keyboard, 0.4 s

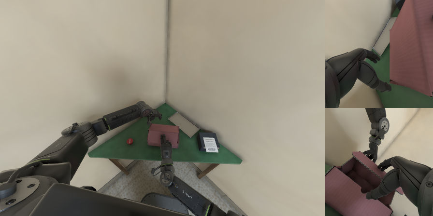R 5 643 301, -5 57 82, -4 -82 57, 73, tips 13 -3 104, 20 82 106, 5 82 105, -8 34 55, -18 33 50. L -54 629 460, -19 98 10, -84 -11 -52, 72, tips 13 3 104, 20 -81 105, 5 -82 105, -8 -34 55, -18 -33 50. Base. Camera 770, 0 73 68, 100 0 0

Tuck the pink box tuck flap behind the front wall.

R> x1 middle 0 -1 1 L> d26 f9 w4 k6 j14 x1
